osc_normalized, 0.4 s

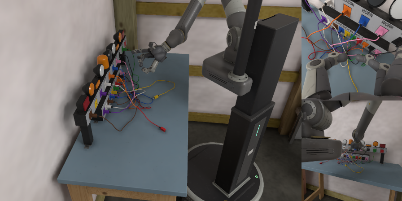R 468 324 1013, 33 70 -63, 94 -30 17, 21, tips 0 -23 158, 30 124 157, 0 21 160, -30 124 157. Base. Camera -620 1119 1778, 63 -50 -60, -62 -78 0

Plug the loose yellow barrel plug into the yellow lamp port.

[-0.329, -0.214, -0.417, -0.007, 0.004, 0.313, 0.73, 0.000, 0.000, 0.000, 0.000, 0.000, 0.000, 0.000, 0.000, 0.000, 0.000, 0.000, 0.000, 0.000, 0.000, 0.000]
